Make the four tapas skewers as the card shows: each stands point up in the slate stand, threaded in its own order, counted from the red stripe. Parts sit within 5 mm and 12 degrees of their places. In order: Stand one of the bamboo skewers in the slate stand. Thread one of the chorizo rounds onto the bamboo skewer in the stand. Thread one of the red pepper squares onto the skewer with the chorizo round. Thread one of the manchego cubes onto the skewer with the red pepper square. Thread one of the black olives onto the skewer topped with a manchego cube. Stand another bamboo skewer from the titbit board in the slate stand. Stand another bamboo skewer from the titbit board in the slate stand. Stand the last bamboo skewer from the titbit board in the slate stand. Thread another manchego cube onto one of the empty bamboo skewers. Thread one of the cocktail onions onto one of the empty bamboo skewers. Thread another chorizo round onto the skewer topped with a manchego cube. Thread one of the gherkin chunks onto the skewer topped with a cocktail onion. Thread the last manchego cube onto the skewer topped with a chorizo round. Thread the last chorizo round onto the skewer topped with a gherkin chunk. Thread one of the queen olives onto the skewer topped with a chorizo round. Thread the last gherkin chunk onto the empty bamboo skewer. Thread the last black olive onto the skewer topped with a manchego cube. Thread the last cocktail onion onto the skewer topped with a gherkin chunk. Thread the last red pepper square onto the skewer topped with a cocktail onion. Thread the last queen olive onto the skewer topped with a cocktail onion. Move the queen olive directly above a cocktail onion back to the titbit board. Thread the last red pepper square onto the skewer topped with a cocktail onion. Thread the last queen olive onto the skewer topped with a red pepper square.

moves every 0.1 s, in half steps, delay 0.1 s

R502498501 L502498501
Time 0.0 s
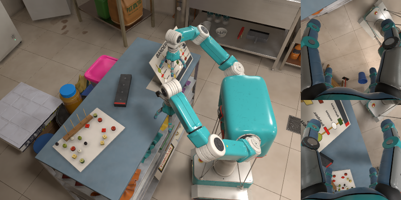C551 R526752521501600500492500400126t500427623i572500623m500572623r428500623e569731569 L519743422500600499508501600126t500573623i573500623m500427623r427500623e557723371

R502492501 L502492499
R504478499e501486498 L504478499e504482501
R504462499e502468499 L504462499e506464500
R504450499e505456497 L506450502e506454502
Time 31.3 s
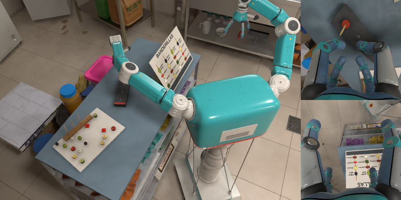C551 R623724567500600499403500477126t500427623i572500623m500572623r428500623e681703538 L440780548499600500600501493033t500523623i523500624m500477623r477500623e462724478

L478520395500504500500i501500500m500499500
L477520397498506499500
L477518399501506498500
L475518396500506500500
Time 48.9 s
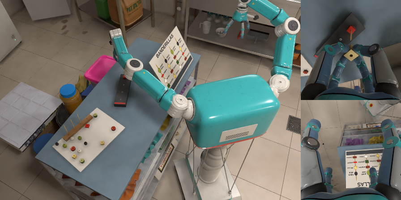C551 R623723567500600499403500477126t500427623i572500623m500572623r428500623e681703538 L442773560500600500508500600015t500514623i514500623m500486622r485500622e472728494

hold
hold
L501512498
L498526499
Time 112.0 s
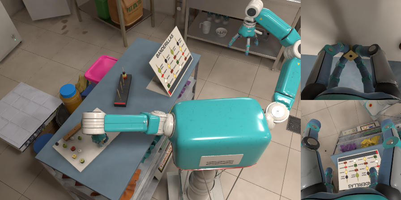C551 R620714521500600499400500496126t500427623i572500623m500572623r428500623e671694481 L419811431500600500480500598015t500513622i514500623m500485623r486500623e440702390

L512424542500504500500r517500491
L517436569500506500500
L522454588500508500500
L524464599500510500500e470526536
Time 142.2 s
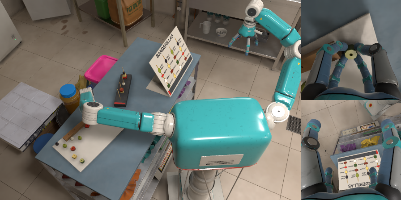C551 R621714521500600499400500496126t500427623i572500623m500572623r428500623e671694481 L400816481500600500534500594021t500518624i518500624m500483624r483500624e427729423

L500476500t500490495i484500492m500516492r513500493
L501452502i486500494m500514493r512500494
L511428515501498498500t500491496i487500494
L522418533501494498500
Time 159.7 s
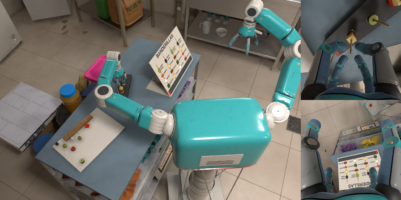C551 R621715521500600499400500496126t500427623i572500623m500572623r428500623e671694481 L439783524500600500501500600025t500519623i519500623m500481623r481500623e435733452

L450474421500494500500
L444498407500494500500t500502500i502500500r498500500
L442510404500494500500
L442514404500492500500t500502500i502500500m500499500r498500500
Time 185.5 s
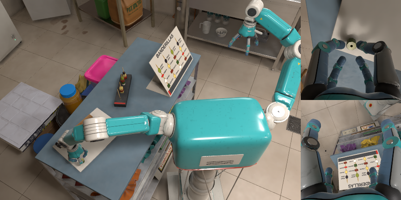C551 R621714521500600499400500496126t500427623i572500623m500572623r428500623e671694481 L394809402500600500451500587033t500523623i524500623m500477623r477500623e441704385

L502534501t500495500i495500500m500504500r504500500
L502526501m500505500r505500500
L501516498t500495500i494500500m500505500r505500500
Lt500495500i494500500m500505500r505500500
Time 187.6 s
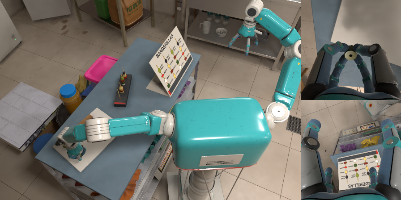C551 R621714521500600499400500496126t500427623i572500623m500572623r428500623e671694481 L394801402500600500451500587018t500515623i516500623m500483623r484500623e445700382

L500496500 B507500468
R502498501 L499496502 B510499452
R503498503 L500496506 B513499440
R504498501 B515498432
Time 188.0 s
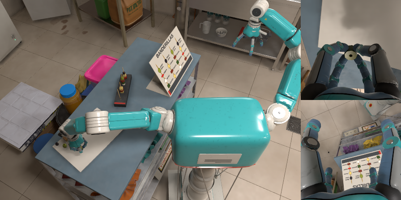C551 R631714519500600499400500505126t500427623i572500623m500572623r428500623e679694473 L394800423500600500459500591018t500515623i516500623m500483623r484500623e442700401

B515497428
B515495431
R501498498 B514494441
B512492454
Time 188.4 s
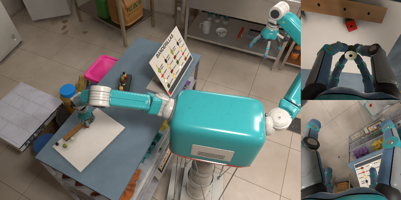C551 R654714510500600499404500529126t500427623i572500623m500572623r428500623e689694456 L401800473500600500483500598018t500515623i516500623m500483623r484500623e442700437

L499498498 B509491470
L499498496 B506489487
R496496499 L498498493 B500488496
L498496493 B489488493
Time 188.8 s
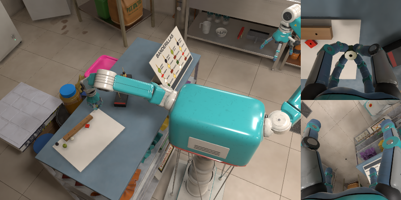C551 R660715508500600499406500535126t500427623i572500623m500572623r428500623e692694452 L405801487500600499489501599018t500515623i516500623m500483623r484500623e444700447

R496494493 B475489479
R497492487 L498498493 B462492453
L501498498 B452494437
R501498496 B444495429
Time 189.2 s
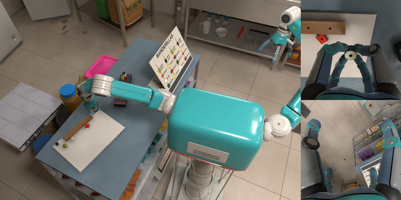C551 R657714492500600499407500537126t500427623i572500623m500572623r428500623e687694435 L402800477500600500491500600018t500515623i516500623m500483623r484500623e440700438

R501498498 L499498502 B439495424
L500498500 B438496423
R499496498 B440496424
B446495428
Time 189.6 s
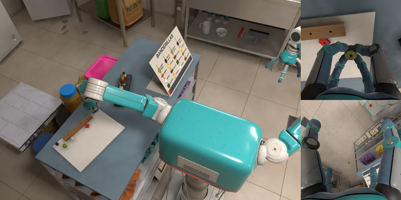C551 R656714460500600499412500548126t500427623i572500623m500572623r428500623e678694396 L401800477500600500503500600018t500515623i516500623m500483623r484500623e433700432

B455496434
B467496443
L501498504 B481496457
R500500506 L499498502500500500500 B493497474
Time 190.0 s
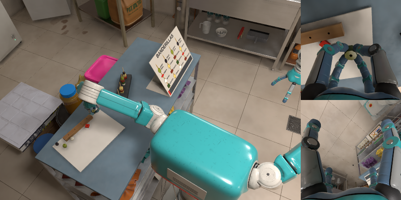C551 R655714432500600500419500558126t500427623i572500623m500572623r428500623e671694370 L404800481500600500516500599018t500515623i516500623m500483623r484500623e432700433

R502500509 B498497497
R498498506 L496498499 B500498519
B501498539
R495494497 L496496493 B501498555
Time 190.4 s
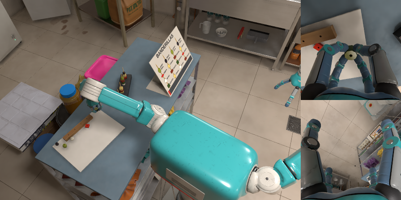C551 R655714435500600499418500557126t500427623i572500623m500572623r428500623e671694374 L402801478500600500514500599018t500515623i516500623m500483623r484500623e430700428

L499496496 B500500565
B501500573
R498498499 L499498498 B502501576
B501503577
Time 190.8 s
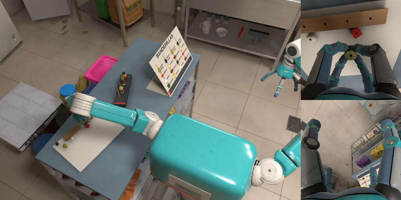C551 R642714452500600499409500541126t500427623i572500623m500572623r428500623e670694397 L386800447500600500495500600018t500515623i516500623m500483623r484500623e423700403

L500498500500498500500 B501504576
B501506572
R500496500 B501508563
L501496502 B501509553
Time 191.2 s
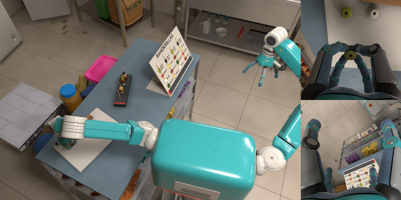C551 R623714471500600499402500519126t500427623i572500623m500572623r428500623e664694421 L375800408500600500472500596018t500515623i516500623m500483623r484500623e421700376

B501510541
L499498502500502500500 B501511526
R503498497 L499498502 B500512512
R505498497 L501496502
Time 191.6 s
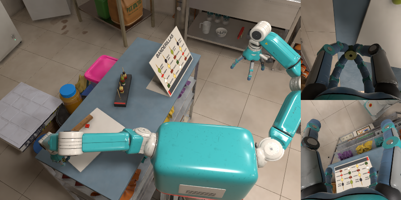C551 R616715477500600499401500511126t500427623i572500623m500572623r428500623e660694430 L374801394500600500465500594018t500515623i516500623m500483623r484500623e421700366

hold
R501496498
L500498500
hold
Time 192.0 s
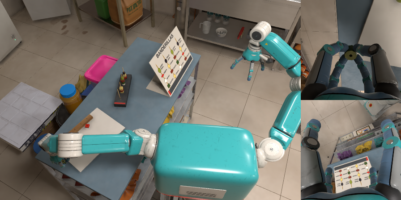C551 R616714476500600499401500511126t500427623i572500623m500572623r428500623e660694429 L374800393500600500465500594018t500515623i516500623m500483623r484500623e421700365

hold
hold
hold
hold
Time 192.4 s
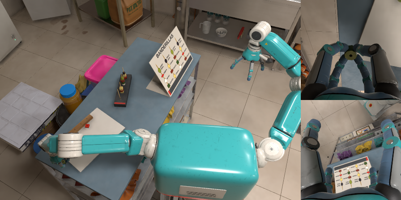C551 R616714476500600499401500511126t500427623i572500623m500572623r428500623e660694429 L374800393500600500465500593018t500515623i516500623m500483623r484500623e421700365

B500500500
Le499508487
R500496494 Le500518475
L500498500e500524469
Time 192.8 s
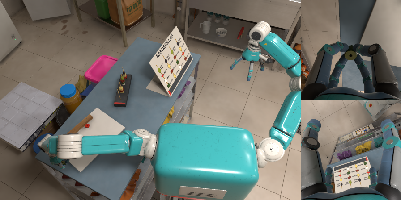C551 R615714475500600500401500510126t500427623i572500623m500572623r428500623e660694429 L374800391500600500464500593018t500515623i516500623m500483623r484500623e421702361

L500496506e500526469
Le500528469
R502496494 Le502530469
L501498498e502524476
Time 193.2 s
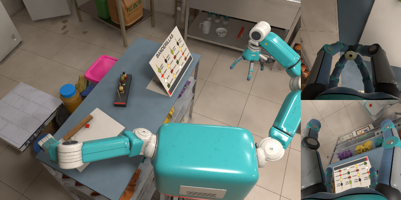C551 R616715476500600499401500510126t500427623i572500623m500572623r428500623e660694429 L374800393500600500464500593018t500515623i516500623m500483623r484500623e422708355

Le501514488
hold
hold
hold
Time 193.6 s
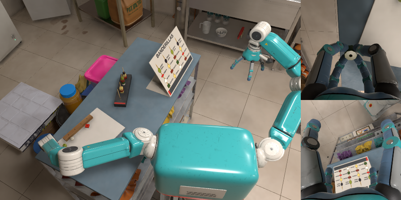C551 R616715476500600499401500511126t500427623i572500623m500572623r428500623e660694429 L374801393500600500464500593018t500515623i516500623m500483623r484500623e422710354

L510492517e498486514
L523488539e497472528
L535484563e498462541
L545480580e495470542
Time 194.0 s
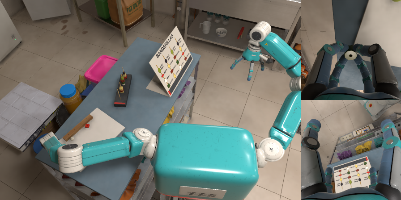C551 R616714476500600499401500511126t500427623i572500623m500572623r428500623e660694429 L377799399500600500464500593018t500515623i516500623m500483623r484500623e421705359

L550478585
R499496498 L552476588
R498496499 L550476587
L552476588501500498500
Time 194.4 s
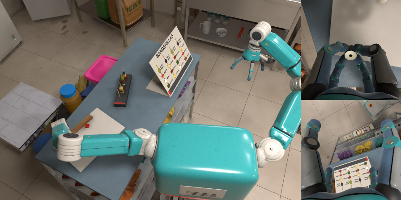C551 R616715476500600499401500511126t500427623i572500623m500572623r428500623e660694429 L388795418500600500464500593018t500515623i516500623m500483623r484500623e419702367

L551476590
L551476590
L551476590e480522546
L551476590
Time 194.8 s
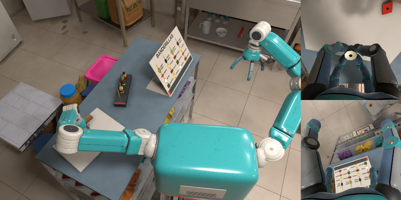C551 R616715476500600499401500511126t500427623i572500623m500572623r428500623e660694429 L400790440500600500464500593018t500515623i516500623m500483623r484500623e416705377

L551476590
L551476590
L551476590
L551476590
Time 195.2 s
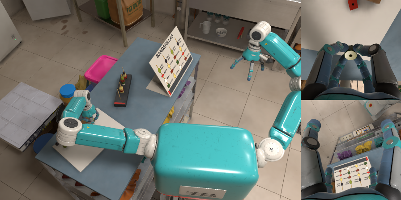C551 R616715476500600499401500511126t500427623i572500623m500572623r428500623e660694429 L410786458500600500464500593018t500515623i516500623m500483623r484500623e412711391

L551476590
L551476590
L551476590
L551476590e515532593
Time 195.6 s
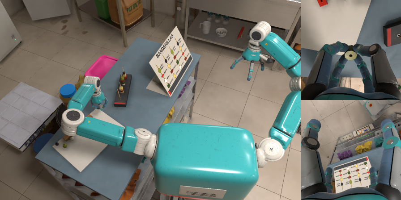C551 R616715476500600499401500511126t500427623i572500623m500572623r428500623e660694429 L421782477500600500464500593018t500515623i516500623m500483623r484500623e411719409

L551476590500502500500e524526591
L551476590
L547478582
L542480571
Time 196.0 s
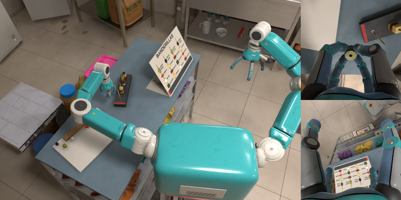C551 R616715476500600499401500511126t500427623i572500623m500572623r428500623e660694429 L433777499500600500465500594018t500515623i516500623m500483623r484500623e418725428

L533484556e537500557
L524486541e530500543
L516488527e520500526
R499496498 L509494515
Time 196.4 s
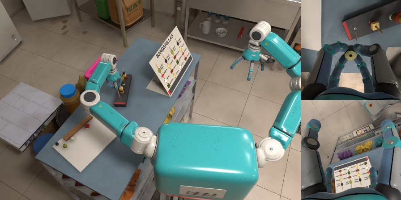C551 R616715476500600499401500511126t500427623i572500623m500572623r428500623e660694429 L438775509500600500465500594018t500515623i516500623m500483623r484500623e425725438

L503494505
hold
hold
hold
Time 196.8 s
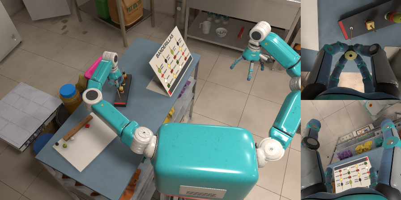C551 R616715476500600499401500511126t500427623i572500623m500572623r428500623e660694429 L439775510500600500465500594018t500515623i516500623m500483623r484500623e425725439

hold
hold
hold
hold
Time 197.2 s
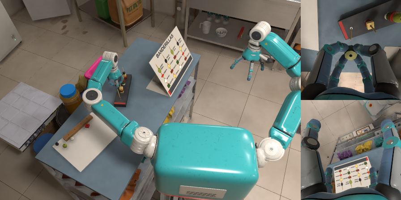C551 R616715476500600499401500511126t500427623i572500623m500572623r428500623e660694429 L439775510500600500465500594018t500515623i516500623m500483623r484500623e425725439

hold
L496508499
L492520500
L494530500
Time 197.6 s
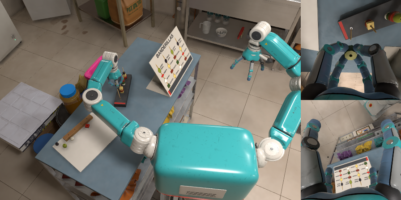C551 R616715476500600499401500511126t500427623i572500623m500572623r428500623e660694429 L438777510500600500465500594018t500515623i516500623m500483623r484500623e425726439

L496532501
L500526500
L501522498
L501522498
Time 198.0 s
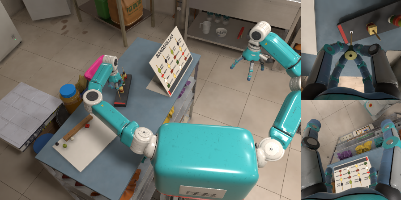C551 R616715476500600499401500511126t500427623i572500623m500572623r428500623e660694429 L438784511500600500465500594018t500515623i516500623m500483623r484500623e425729439

L501524498
L502534499
L502542499
L502546499
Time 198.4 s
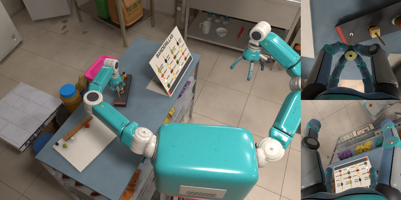C551 R616715476500600499401500511126t500427623i572500623m500572623r428500623e660694429 L438792511500600500465500594018t500515623i516500623m500483623r484500623e425732440

L502546499t500492496i487501493m499512494r512501494
L502546499t500497499i495500498m500504498r504500498
L502544501t500501500i501500500m500499500r499500500
L502530501t500502500i502500500m500498500r498500500
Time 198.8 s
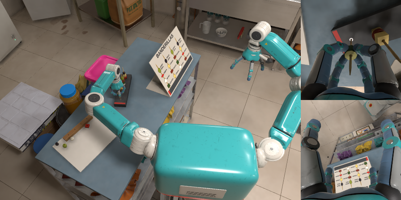C551 R616715476500600499401500511126t500427623i572500623m500572623r428500623e660694429 L438801511500600500465500594020t500516623i516500623m500483623r483500623e425736441

L502512499t500503500i503500500m500497500r497500500
L499502498t500503500i503500500m500497500r497500500
L499498498t500503500
Li503500500m500499500
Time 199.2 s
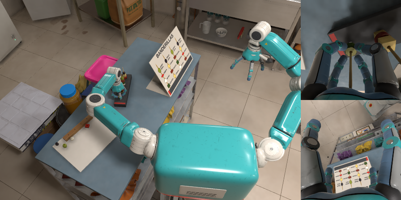C551 R616715476500600499401500511126t500427623i572500623m500572623r428500623e660694429 L439805511500600500465500594027t500520623i520500624m500479623r480500623e425737441

hold
L501492498t500501500
L501472498
L499448498
